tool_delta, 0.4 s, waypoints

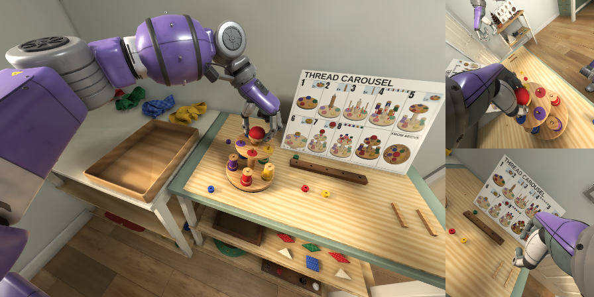R 466 205 199, 0 100 0, 17 0 99, 12, tips 17 28 106, 18 66 108, 6 43 74, -10 40 66. L 96 254 332, -1 100 0, -91 -1 41, 39, tips 14 -19 124, 24 -73 125, 7 -73 125, -10 -43 55. Base. Head 20 43. Camera 436, 0 68 73, 100 0 0

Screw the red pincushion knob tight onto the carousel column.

R500500500500500500501t500500500i499500500m500500500r500500500 L502499500500500607485t502483497i499509499m499509498r500500500 B500500500
